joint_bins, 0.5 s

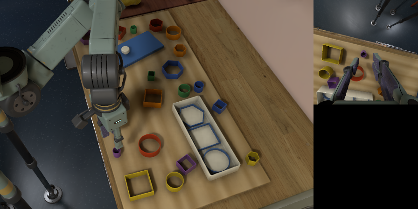R joints -28 114 60 126 53 98 60, 450 -221 1005, 0 0 -100, -23 97 0, 38. Torso joints 605. Base. Camera 402 -672 1727, 21 56 -80, 94 -34 1

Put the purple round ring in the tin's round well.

134 124 129 132 132 128 120 80 128 128 128 128
